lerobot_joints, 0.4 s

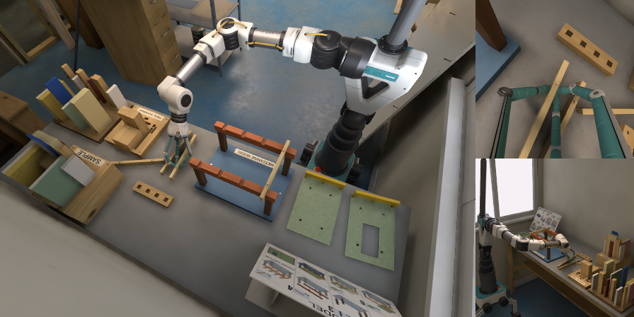R joints 87 86 -88 81 -80 51 -108, 621 -568 29, 51 8 -86, 15 -99 0, 6, tips 0 -15 198, 6 4 197, -2 5 198. Torso joints 251. Base. Camera 918 -46 927, -43 -30 -85, -51 86 -5
{"j1.pos": 86.7, "j2.pos": 86.1, "j3.pos": -88.1, "j4.pos": 80.7, "j5.pos": -80.2, "j6.pos": 51.1, "j7.pos": -108.3, "grip.pos": 3, "thumb_x.pos": 0.0, "thumb_y.pos": -15.0, "thumb_z.pos": 198.5, "index_x.pos": 6.2, "index_y.pos": 4.4, "index_z.pos": 197.4, "middle_x.pos": -2.0, "middle_y.pos": 4.6, "middle_z.pos": 198.4, "t1.pos": 250.6, "forward.pos": 0.0, "left.pos": 0.0, "turn_left.pos": 0.0}

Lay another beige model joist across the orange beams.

{"j1.pos": 93.6, "j2.pos": 86.2, "j3.pos": -80.4, "j4.pos": 83.8, "j5.pos": -85.2, "j6.pos": 65.5, "j7.pos": -101.0, "grip.pos": 5, "thumb_x.pos": 0.0, "thumb_y.pos": 2.1, "thumb_z.pos": 192.5, "index_x.pos": -9.7, "index_y.pos": -6.0, "index_z.pos": 190.1, "middle_x.pos": 15.1, "middle_y.pos": -10.3, "middle_z.pos": 188.4, "t1.pos": 250.7, "forward.pos": 0.1, "left.pos": -0.1, "turn_left.pos": 0.0}
